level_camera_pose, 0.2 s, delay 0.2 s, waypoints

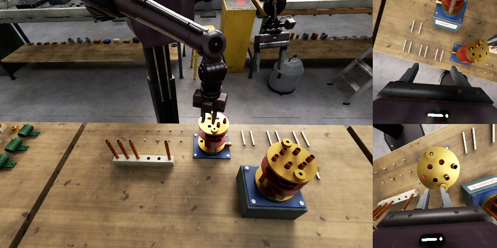R 65 504 469, 0 100 -1, 95 0 -32, 28. L 306 387 629, 5 92 -39, -99 0 -12, 82. Base. Camera 736, -3 75 67, 100 4 0
R516626367500600499595500468028 L576597407505592461401500488082 B500500500

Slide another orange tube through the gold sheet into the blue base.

R492627359499600499595500470030 L576597407505592461401500487082
